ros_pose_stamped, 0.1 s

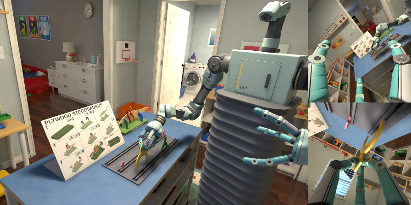R 482 -300 150, 80 19 -57, -23 97 0, 1, tips 0 -10 146, 5 6 145, -5 6 144. L 438 150 414, 12 -99 -7, -98 -11 -16, 142, tips 0 82 147, 71 -41 147, -71 -41 147. Base. Camera 989 287 652, -65 -69 -32, -74 67 7
right_pose: {position: {x: 0.4825, y: -0.2996, z: 0.1500}, orientation: {x: -0.103, y: 0.881, z: 0.054, w: 0.459}}
right_gripper: {position: 0.0012}
right_thumb: {thumb_x: 0.0000, thumb_y: -0.0104, thumb_z: 0.1462}
right_index: {index_x: 0.0049, index_y: 0.0056, index_z: 0.1451}
right_middle: {middle_x: -0.0055, middle_y: 0.0057, middle_z: 0.1442}
left_pose: {position: {x: 0.4378, y: 0.1495, z: 0.4143}, orientation: {x: 0.507, y: -0.527, z: 0.546, w: 0.408}}
left_gripper: {position: 0.1421}
left_thumb: {thumb_x: 0.0000, thumb_y: 0.0820, thumb_z: 0.1466}
left_index: {index_x: 0.0711, index_y: -0.0411, index_z: 0.1465}
left_middle: {middle_x: -0.0711, middle_y: -0.0411, middle_z: 0.1465}
base: {forward: 0.0000, left: 0.0000, turn_left: 0.000}

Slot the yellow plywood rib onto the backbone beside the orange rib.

right_pose: {position: {x: 0.4522, y: -0.3524, z: 0.1734}, orientation: {x: -0.027, y: 0.887, z: 0.014, w: 0.461}}
right_gripper: {position: 0.0199}
right_thumb: {thumb_x: 0.0000, thumb_y: 0.0127, thumb_z: 0.1316}
right_index: {index_x: -0.0187, index_y: -0.0113, index_z: 0.1239}
right_middle: {middle_x: 0.0165, middle_y: -0.0101, middle_z: 0.1250}
left_pose: {position: {x: 0.4374, y: 0.1492, z: 0.4145}, orientation: {x: 0.507, y: -0.527, z: 0.547, w: 0.407}}
